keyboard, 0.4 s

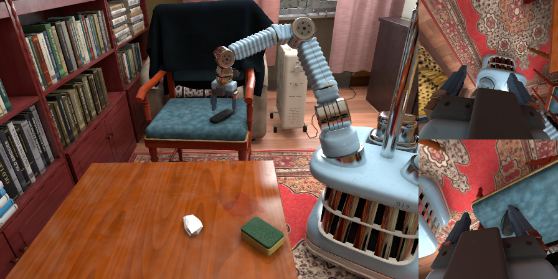R 31 507 1207, -3 100 5, -90 -5 44, 86. L 560 250 543, 0 100 0, -81 0 58, 94. Camera 613, -3 47 88, 100 7 0

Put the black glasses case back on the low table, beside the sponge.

R> a5 f28 w86 k3 e8 l1
